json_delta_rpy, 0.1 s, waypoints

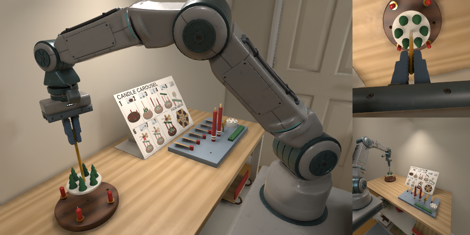R 594 266 249, 1 -1 -100, 20 98 -1, 7. Base. Camera 58 556 544, 51 -76 -40, -83 -56 -1

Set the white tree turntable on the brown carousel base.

{"arm": {"position": {"x": 0.0, "y": 1.8, "z": -9.2}, "rotation": {"roll": 0.3, "pitch": 0.3, "yaw": 0.5}, "grip": 0.00}, "base": {"forward": 0.1, "left": 0.0, "turn_left": 0.0}}
